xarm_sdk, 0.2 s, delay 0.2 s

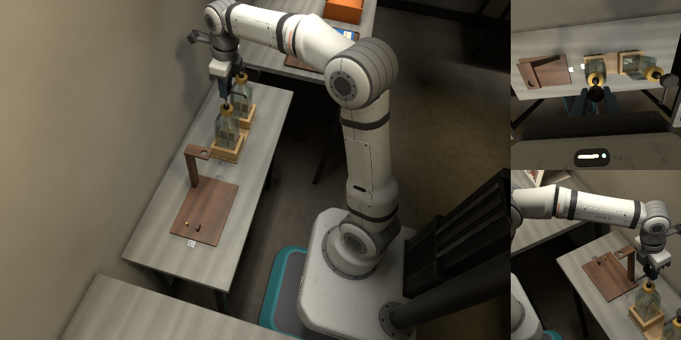R 521 -270 287, 0 0 -100, -1 -100 0, 29. Camera 269 402 948, 12 -54 -83, -96 -28 5
arm.set_servo_cartesian([520.8, -269.9, 286.7, 179.9, 0.1, -0.8])
arm.set_gripper_position(222)

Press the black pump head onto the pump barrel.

arm.set_servo_cartesian([520.8, -269.8, 273.1, 179.9, 0.1, -0.8])
arm.set_gripper_position(152)
